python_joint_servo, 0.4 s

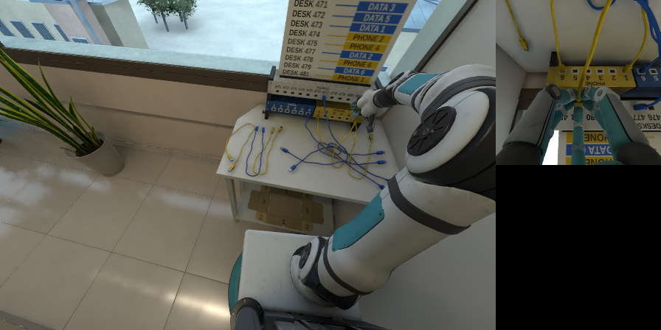R joints 25 10 103 25 30 -72, 665 -225 177, 65 -7 -75, 67 52 53, 17, tips 0 -13 145, 13 -3 146, 8 11 146, -14 19 146, -12 -4 147. Torso joints 479. Base. Camera 15 192 616, 58 6 -81, 9 -100 0
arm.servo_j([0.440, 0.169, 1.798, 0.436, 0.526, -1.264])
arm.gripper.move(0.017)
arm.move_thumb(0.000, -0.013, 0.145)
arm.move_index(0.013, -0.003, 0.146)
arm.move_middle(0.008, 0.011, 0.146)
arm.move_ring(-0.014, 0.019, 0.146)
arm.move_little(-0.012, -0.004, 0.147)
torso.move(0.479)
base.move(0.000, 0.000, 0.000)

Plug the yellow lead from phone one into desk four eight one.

arm.servo_j([0.435, 0.203, 1.768, 0.439, 0.505, -1.252])
arm.gripper.move(0.002)
arm.move_thumb(0.000, -0.005, 0.140)
arm.move_index(-0.002, 0.001, 0.137)
arm.move_middle(-0.002, -0.002, 0.136)
arm.move_ring(-0.006, 0.008, 0.139)
arm.move_little(0.005, 0.002, 0.136)
